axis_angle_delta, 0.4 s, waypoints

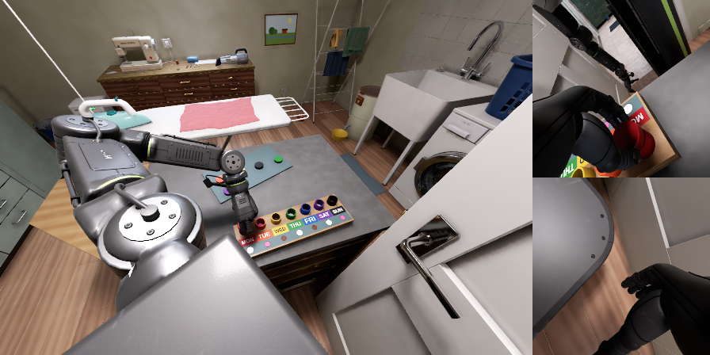R 41 -261 355, -48 -8 -87, 87 -2 -48, 81, tips 13 -10 103, 18 89 104, 3 90 105, -11 90 102, -24 88 86. L 235 316 852, 0 0 -100, 32 95 0, 34, tips 13 -17 104, 20 -62 105, 5 -64 105, -9 -36 47, -18 -35 43. Base. Head 48 47. Camera 104 61 1362, 46 51 -73, 74 -67 0

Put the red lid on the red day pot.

right position: 0.0 0.0 0.0; thumb: 0.0 0.0 0.0; index: 0.0 0.0 0.0; ring: 0.0 0.0 0.0
left position: -0.1 0.0 -1.6; rotation: 0.19 -0.83 0.52 0.1; gripper: 1.9; thumb: 0.2 -1.8 -0.5; index: -0.1 0.9 -0.2; middle: 0.0 1.0 -0.2; ring: 0.0 0.0 0.0; little: 0.0 0.0 0.0
base: 0.0 0.0 0.0
